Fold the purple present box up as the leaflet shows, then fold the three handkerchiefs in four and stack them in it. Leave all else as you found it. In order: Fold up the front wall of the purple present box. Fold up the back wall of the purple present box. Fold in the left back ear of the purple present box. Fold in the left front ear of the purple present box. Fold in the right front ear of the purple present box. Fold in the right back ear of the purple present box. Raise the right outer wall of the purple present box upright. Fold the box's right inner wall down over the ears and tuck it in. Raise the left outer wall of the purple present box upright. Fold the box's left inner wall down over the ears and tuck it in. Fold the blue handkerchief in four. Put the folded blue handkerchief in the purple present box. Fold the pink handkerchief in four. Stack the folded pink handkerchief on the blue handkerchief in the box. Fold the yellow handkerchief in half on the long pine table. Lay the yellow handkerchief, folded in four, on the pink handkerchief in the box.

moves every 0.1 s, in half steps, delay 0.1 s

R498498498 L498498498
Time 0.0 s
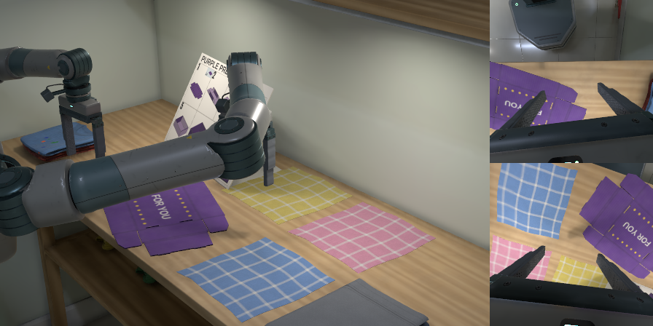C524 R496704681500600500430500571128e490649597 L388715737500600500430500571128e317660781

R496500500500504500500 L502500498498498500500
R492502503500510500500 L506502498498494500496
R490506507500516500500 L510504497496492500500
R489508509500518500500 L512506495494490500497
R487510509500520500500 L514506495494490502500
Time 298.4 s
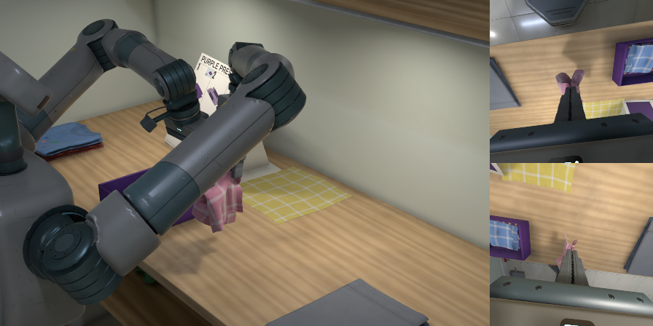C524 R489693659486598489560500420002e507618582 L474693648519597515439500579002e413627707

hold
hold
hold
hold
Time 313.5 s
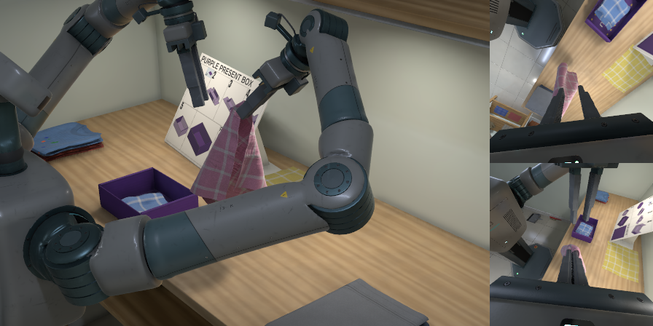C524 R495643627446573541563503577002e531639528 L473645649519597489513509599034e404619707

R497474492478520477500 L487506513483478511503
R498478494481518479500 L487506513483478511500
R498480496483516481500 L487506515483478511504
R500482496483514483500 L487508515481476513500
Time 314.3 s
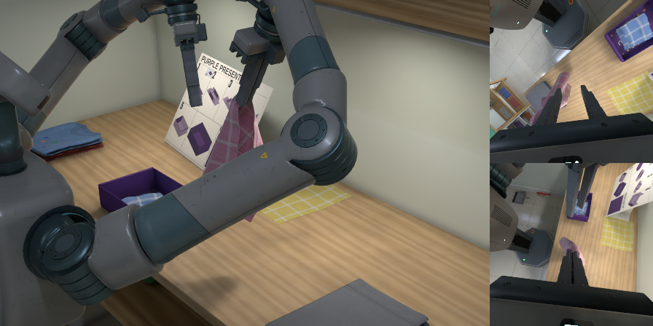C524 R495637626470590532577503564002e523621533 L470648654511596473487529595047e400624713

R498490498489510489500 L483512517475470516500
L483516517475470516500
L485514517475470516500
L489510513483478511500
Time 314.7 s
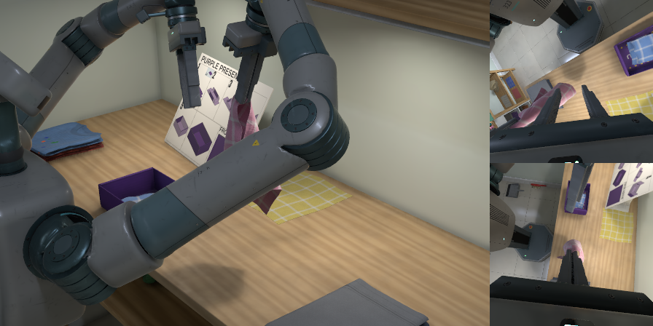C524 R495635626477593527580502560002e520616535 L467650656508592462469539587051e396629717

L492506507490488507503
hold
hold
hold
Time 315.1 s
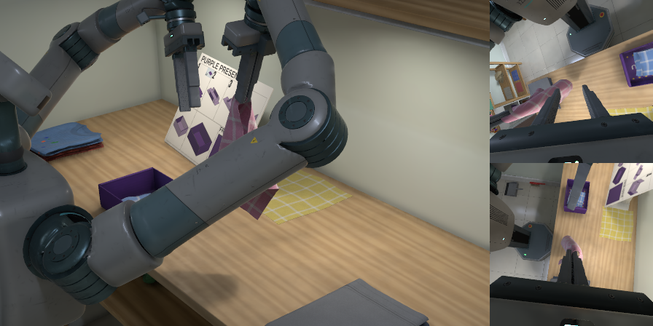C524 R495635626478594527581502559002e520616536 L466652658508589456460544580054e393632719

hold
hold
hold
hold
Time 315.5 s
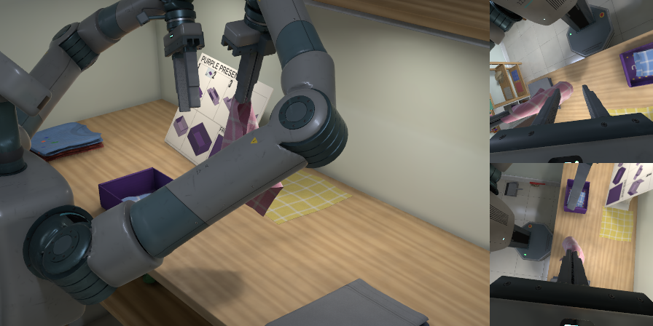C524 R495635626478594527581502559002e520616536 L466652658508589456460543580054e393632720

hold
L500498496
hold
hold
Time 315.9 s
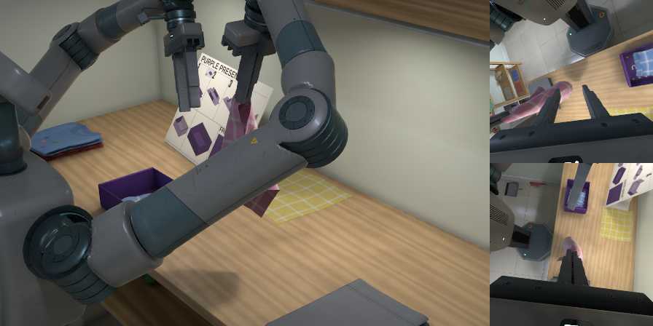C524 R495635626478594527581502559002e520616536 L466652658508589456460543580054e393632719

hold
hold
L494506504490490507503
L491512511483478511500e477522518
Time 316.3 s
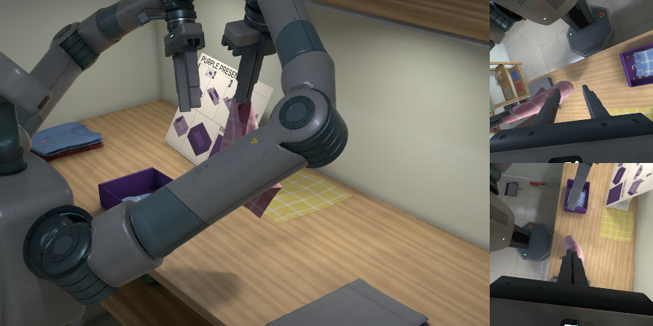C524 R495635626478594527581502559002e520616536 L466652658508589456460543580054e393632719

L487520515475470516500e466534526
L485524517471466518500e460538529
L487526515469464518500
L489528513469464520500
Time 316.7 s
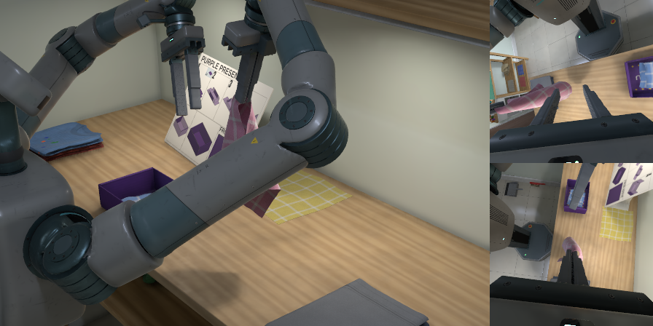C524 R495635626478594527581502559002e520616536 L465654660508585447446548569057e389636723

L491530511469464520500
L493532511469464520503
L495532508469464520500
L496534506469464520500
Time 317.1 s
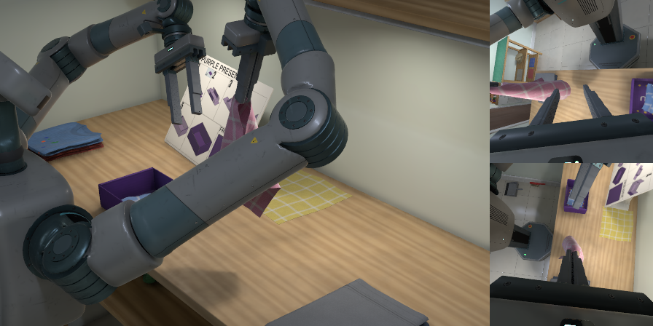C524 R495635626478594527581502559002e520616535 L464659662511576435429552548060e382643727

L498534504471464520500
L500536502471464518500
L500536500471464518500
L502538500471464518500e455538513
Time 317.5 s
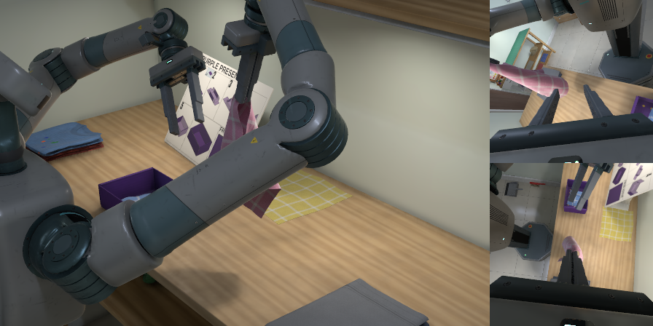C524 R495635626478594527581502559002e520616535 L463665663517566427416549525060e374651730

L504538498471466518500
L504538498473468518500
L506536496473468518500
L506534494475470516500
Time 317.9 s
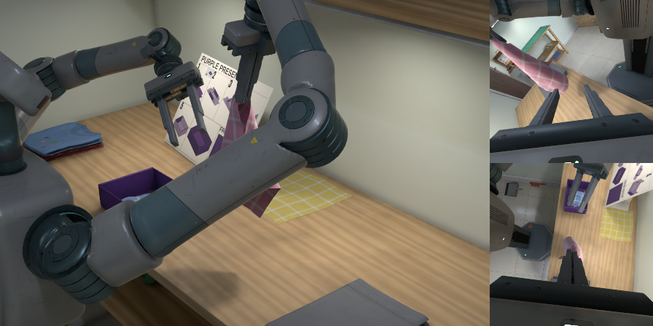C524 R495635626478594527581502559002e520616535 L464671663526556421409542500060e367657733

L506534494475470516500
L506534494477470516500
L506532496477472516500
L506530494479474513500
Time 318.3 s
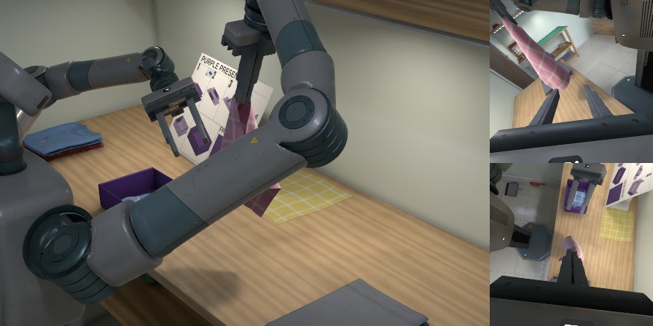C524 R495635626478594527581502559002e520616536 L465677663534547419408532480060e360662734

L508528493479476513500
L508526493481476511500
L506524494481476511500
L506522494483478511500
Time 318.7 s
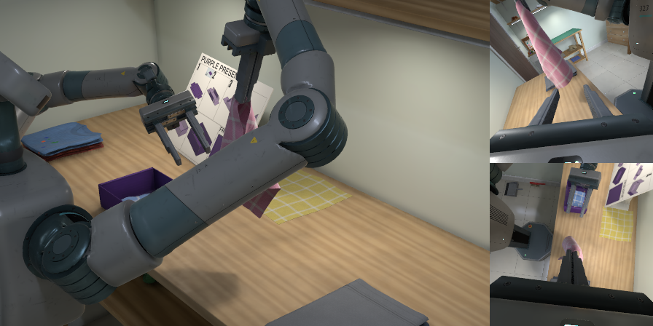C524 R495635626478594527581502559002e520616536 L466682662542541419409522464060e356666734

L504520494483478511500
L504520494483480511500
L504520494485480511500
L504518494485482509500e482506499
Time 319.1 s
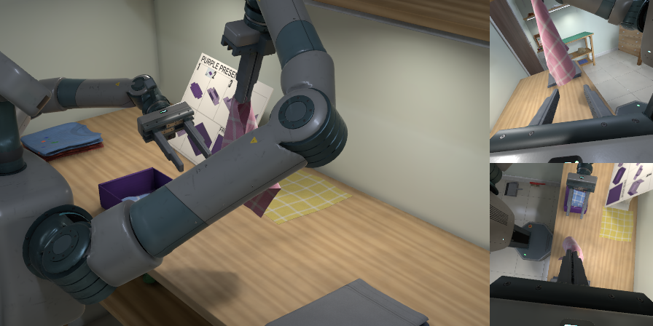C524 R495635626478594527581502559002e520616536 L467686662550536421414512451060e351669734

L504516496485482509500
L504514496487484509500
L502512496490488507500
hold
